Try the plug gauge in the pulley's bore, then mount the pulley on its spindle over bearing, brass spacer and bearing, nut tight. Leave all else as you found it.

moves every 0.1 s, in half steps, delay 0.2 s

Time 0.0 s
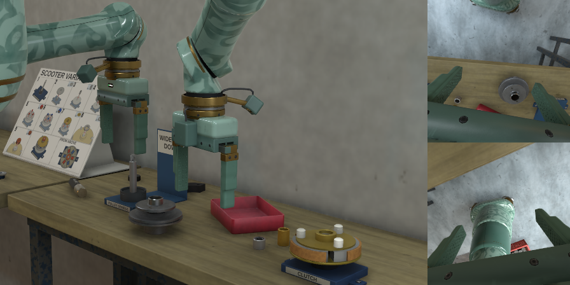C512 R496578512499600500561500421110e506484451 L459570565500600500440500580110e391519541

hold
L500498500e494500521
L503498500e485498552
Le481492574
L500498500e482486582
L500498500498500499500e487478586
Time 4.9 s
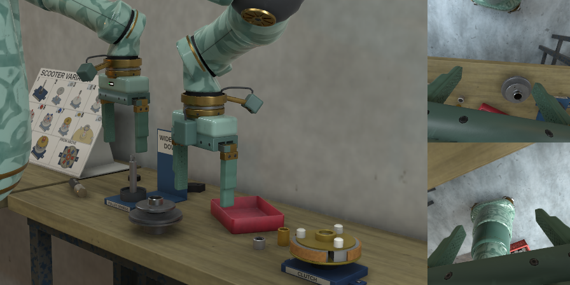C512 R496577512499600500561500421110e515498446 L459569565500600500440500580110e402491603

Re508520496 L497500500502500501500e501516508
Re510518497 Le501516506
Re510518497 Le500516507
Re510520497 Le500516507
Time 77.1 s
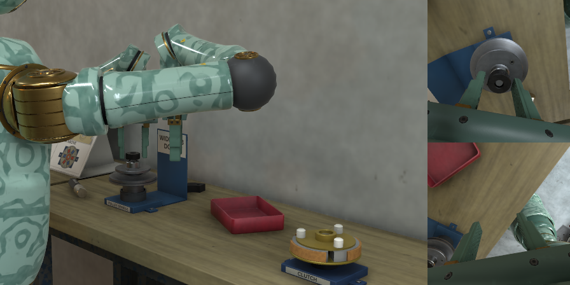C512 R482579592500600499500499400056e514533528 L453593649498600499403498477042e390566668

L500500503501392498500
L499500502498382499500e492468514
L498498499498382499500
L498498499500382500500
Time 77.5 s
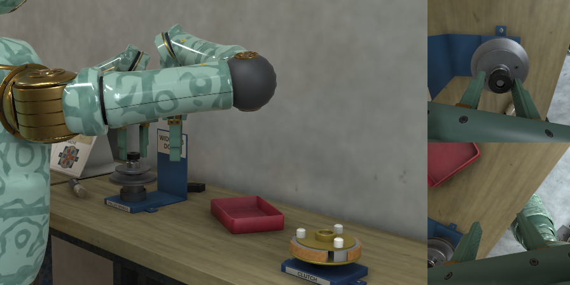C512 R482579592500600499500499400056e514533528 L454594650499600500425499434042e389561670

L500498497500382500500
L498500499498382499500e494468508
L498500499498382499500
L498498499500382500500
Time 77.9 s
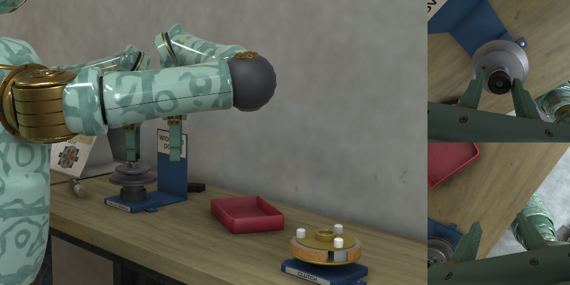C512 R482579592500600499500499400056e514533528 L454594650499600500504500400042e387553673

L498498499500382500500
L500498497500382500500
L498498499500382500500
L498498499500382500500
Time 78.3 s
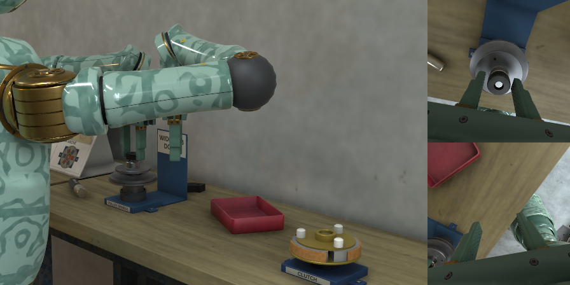C512 R482579592500600499500499400056e514533528 L454594650499600500580501440042e386545674

L498500499500382500500e501470498
L498500499500382500500
L498498499500382500500
L500498497501382498500
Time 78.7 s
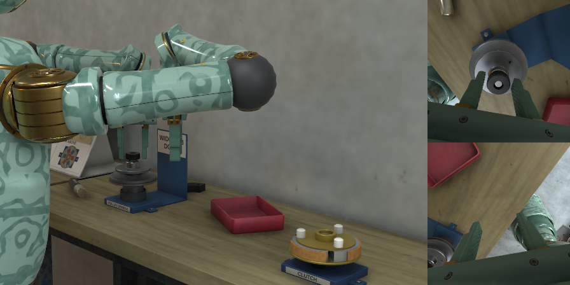C512 R482579592500600499500499400056e514533528 L454594650499600500597501524042e386537674

L500498497501382498500
L498498499500382500500
L498500499498390499500
L498500499498404499500
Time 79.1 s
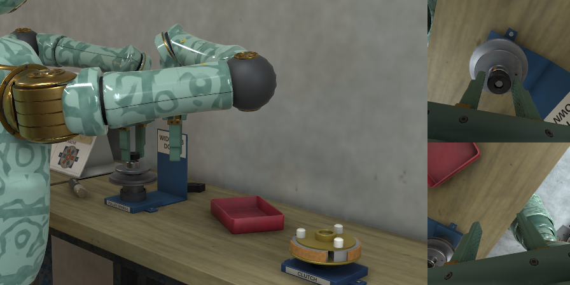C512 R482579592500600499500499400056e514533528 L454594650499600501542500591042e386529673

L498498499500426500500
L500498500500450500460
L500498500500472500460
L500500497500490500468
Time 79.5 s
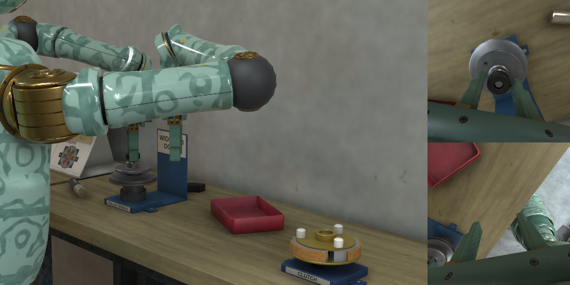C512 R482579592500600499500499400056e514533528 L453594650499600500472500596042e387522671

hold
hold
L500500497500532500500
L500498497500578500500
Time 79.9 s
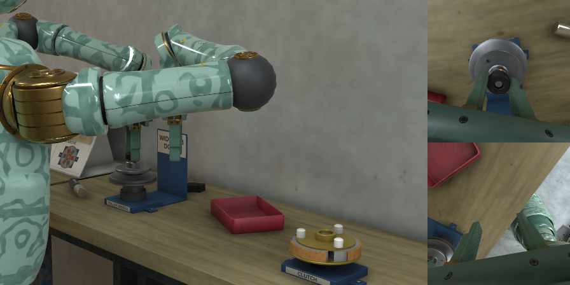C512 R482579592500600499500499400056e514533528 L454594650499600500460500592032e387521670

L501498498500610500500
L501498498500618500500
L500498500500620500500
L500498500500620500500
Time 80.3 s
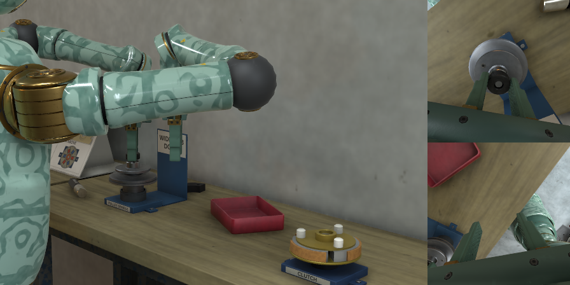C512 R482579592500600499500499400056e514533528 L454594650499600500507500600032e386526672

L500498500500620500500
L500498500500620500500
L500498500500620500500
L500498500500618500500
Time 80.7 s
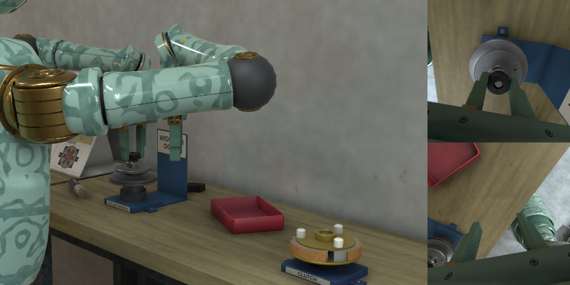C512 R482579592500600499500499400056e514533528 L453594650500600500588500547032e386537674

L500498500502618501500
L500498500502618501500
L500498500502618501500
L500498500502618501500
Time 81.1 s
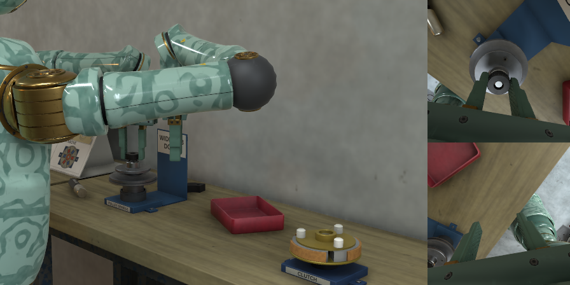C512 R482579592500600499500499400056e514533528 L454594650500600500596500471032e386543674

L500498503502618501500
L500498503502618501500
L500498503502620501500
L500498503501618498500
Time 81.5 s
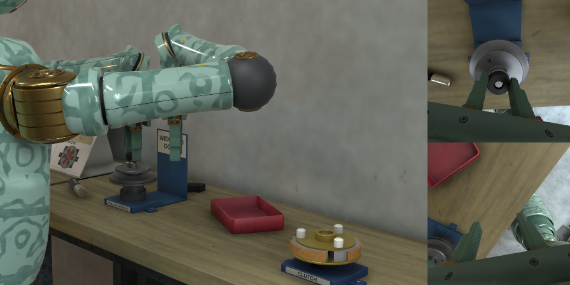C512 R482579592500600499500499400056e514533528 L454594649499600500528500404032e387553673

L500498503501618498500e507542488
L500498503501618498500
L500498503501618498500
L501498506503618500500e509536482
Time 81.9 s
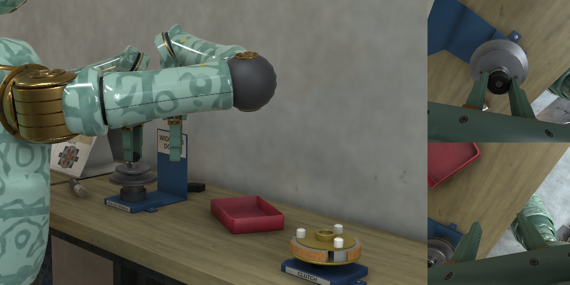C512 R482579592500600499500499400056e514533528 L453594649499600499452499412032e388559671

L501498506503588500500
L501496506501540498500
hold
hold
